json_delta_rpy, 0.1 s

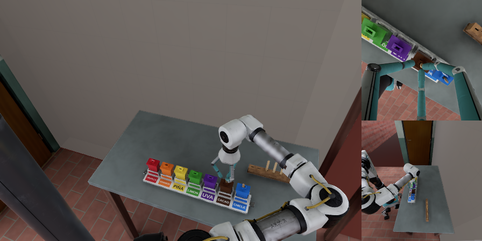R 435 -368 147, 1 2 -100, -37 -93 -2, 13, tips 0 -24 200, 7 4 199, -6 3 198. Base. Camera -189 -214 1131, 71 2 -70, -6 -99 -8

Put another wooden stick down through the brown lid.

{"arm": {"position": {"x": 8.2, "y": -19.1, "z": 3.1}, "grip": 0.15, "thumb": {"thumb_x": 0.0, "thumb_y": -2.9, "thumb_z": 0.0}, "index": {"index_x": 8.7, "index_y": 4.8, "index_z": -0.1}, "middle": {"middle_x": -7.9, "middle_y": 4.4, "middle_z": 0.7}}}
